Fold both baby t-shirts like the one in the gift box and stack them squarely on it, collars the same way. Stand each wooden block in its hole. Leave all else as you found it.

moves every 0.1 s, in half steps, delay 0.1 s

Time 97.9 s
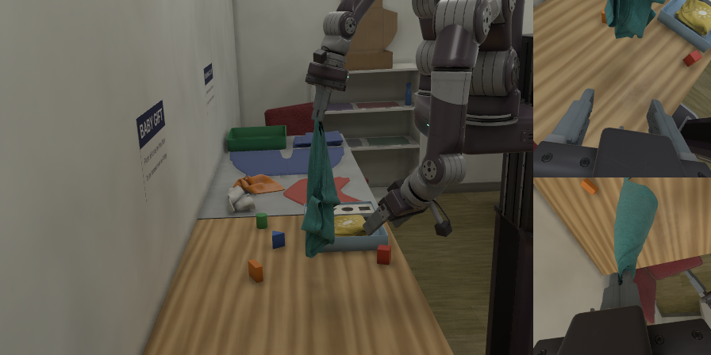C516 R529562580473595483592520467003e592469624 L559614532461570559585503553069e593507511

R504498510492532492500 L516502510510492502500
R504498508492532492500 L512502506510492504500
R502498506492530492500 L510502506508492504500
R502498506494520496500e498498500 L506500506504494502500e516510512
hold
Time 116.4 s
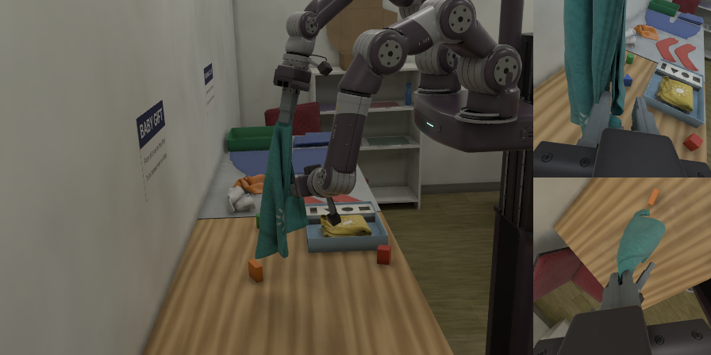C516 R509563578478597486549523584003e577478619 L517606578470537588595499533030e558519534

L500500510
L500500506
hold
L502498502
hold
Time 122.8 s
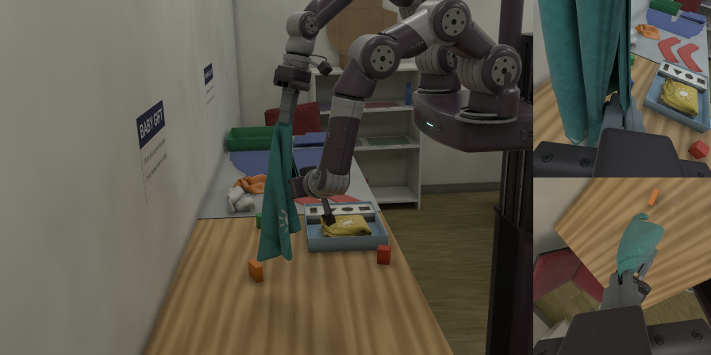C516 R509563578478597486549523584003e577478619 L515608585470538588595500533006e556521539

hold
hold
hold
hold
hold
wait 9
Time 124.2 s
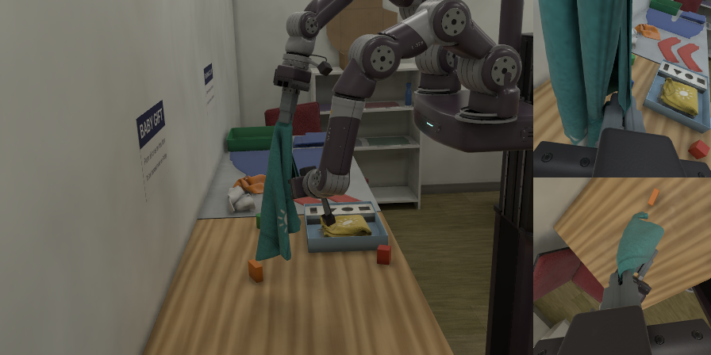C516 R509563578478597486549523584003e577478619 L515608585470538588595500533006e556521539

hold
hold
hold
hold
hold
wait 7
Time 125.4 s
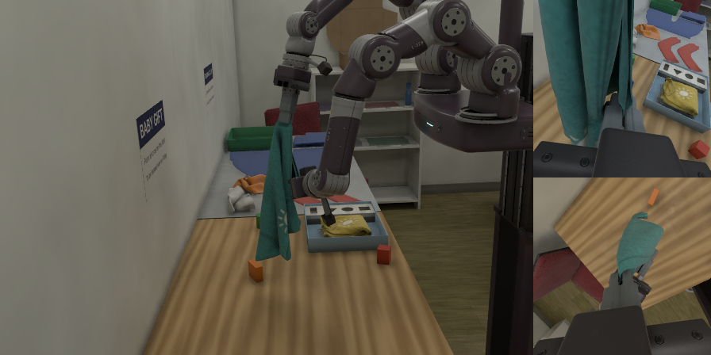C516 R509563578478597486549523584003e577478619 L515608585470538588595500533006e556521539

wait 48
R502500498500504500500 L506498498500496498500
R502500492498508500500 L512496492498494496500
R504500488496510500500 L516496488496492496500
R504500488494512500500 L516496486494490494500
R504502488494514500500 L518496484494488494500
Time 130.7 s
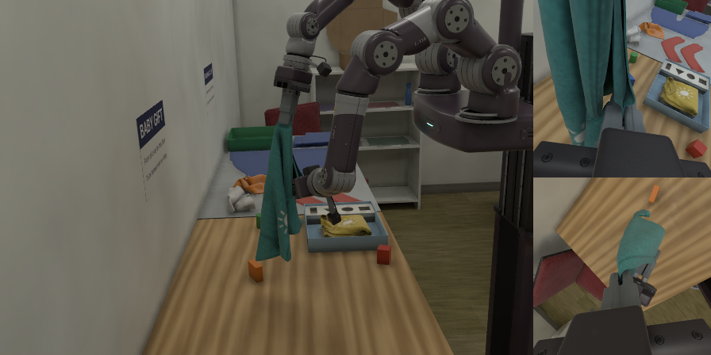C516 R510563576477596486555525580003e577479618 L517608582466541585592498538006e558518537

R502502486494516500500 L518496482492486494500
R502502484494516500500 L522496482492486492500
R502504482492518498500 L524494480492486492500
R504504480492518498500 L526492480492486492500
R504504478492520500500 L526492478492484490500
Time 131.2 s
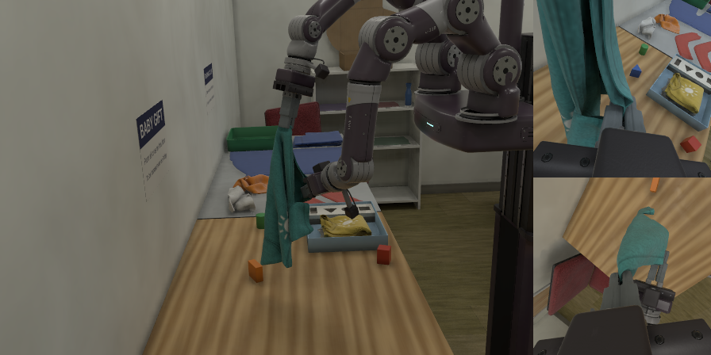C516 R510565571476596484567528568003e576480615 L522607576458549576586495550006e563511536

R504504478490520500500 L528492476492482490500
R504504478490520498500 L530490476490482490500
R502504476490522498500 L532486473490482490500
R502504476490524498500 L534486473490482490500
R502504476488524498500 L534484471490480490500
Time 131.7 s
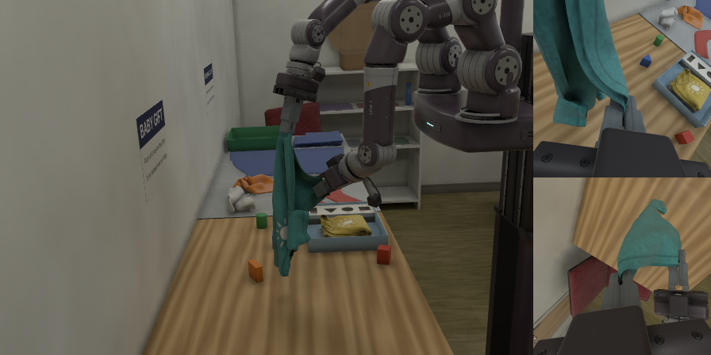C516 R509566564474595482580532551003e576483612 L530604569451559564576493565006e570501535

R504504474488522498500 L531482469490480490500
R504506474490522496500 L533480469488480488500
R504504474488524496500 L535478469488480488500
R502506474488526496500 L535474467490480488500
R504506472488524496500 L533474467490478488500
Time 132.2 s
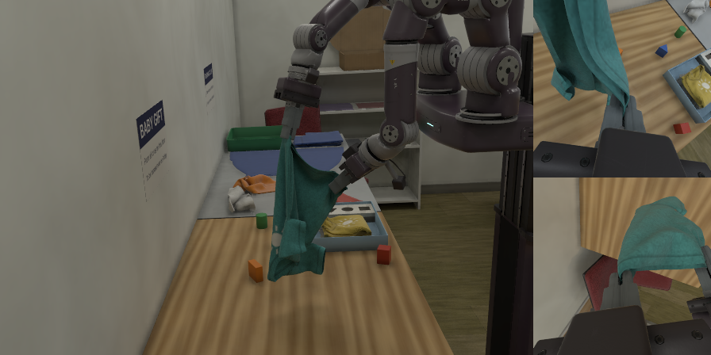C516 R510568557472594478590533528003e575486609 L539599560447570548561493579006e579490535

R504504472488524498500 L529472468488478490500e548456515
R502504472488524496500 L529470468488478490500
R502504474488524496500 L529470468488480488500
R504504474488524496500 L527470468490480488500
R504506474486524496500e500508492 L523470468490478488500e528456512
